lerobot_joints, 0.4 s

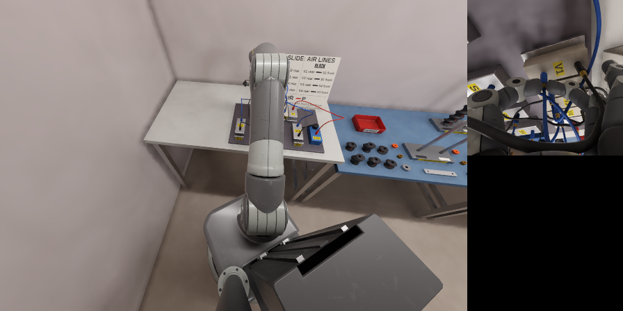R joints 29 49 -3 66 -32 82 4, 622 -380 903, -13 -12 -98, 58 -81 2, 4, tips 0 -16 159, 30 95 176, 0 11 162, -30 95 176. Torso joints 689. Base. Head -27 57. Camera 1 125 1545, 48 -25 -84, -45 -89 0
{"j1.pos": 28.6, "j2.pos": 48.7, "j3.pos": -2.6, "j4.pos": 65.5, "j5.pos": -31.6, "j6.pos": 81.6, "j7.pos": 4.1, "grip.pos": 3, "thumb_x.pos": 0.0, "thumb_y.pos": -16.1, "thumb_z.pos": 159.2, "index_x.pos": 30.3, "index_y.pos": 95.0, "index_z.pos": 176.3, "middle_x.pos": 0.0, "middle_y.pos": 11.4, "middle_z.pos": 161.7, "ring_x.pos": -30.3, "ring_y.pos": 95.0, "ring_z.pos": 176.2, "t1.pos": 688.8, "forward.pos": 0.0, "left.pos": 0.0, "turn_left.pos": 0.0, "pan.pos": -26.9, "tilt.pos": 57.1}

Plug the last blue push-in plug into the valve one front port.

{"j1.pos": 28.6, "j2.pos": 49.7, "j3.pos": -2.5, "j4.pos": 65.2, "j5.pos": -31.2, "j6.pos": 80.8, "j7.pos": 4.5, "grip.pos": 0, "thumb_x.pos": 0.0, "thumb_y.pos": 3.7, "thumb_z.pos": 145.3, "index_x.pos": 30.3, "index_y.pos": 94.0, "index_z.pos": 176.3, "middle_x.pos": 0.0, "middle_y.pos": -18.8, "middle_z.pos": 138.8, "ring_x.pos": -30.3, "ring_y.pos": 94.0, "ring_z.pos": 176.2, "t1.pos": 688.4, "forward.pos": 0.0, "left.pos": 0.0, "turn_left.pos": 0.0, "pan.pos": -26.9, "tilt.pos": 57.1}
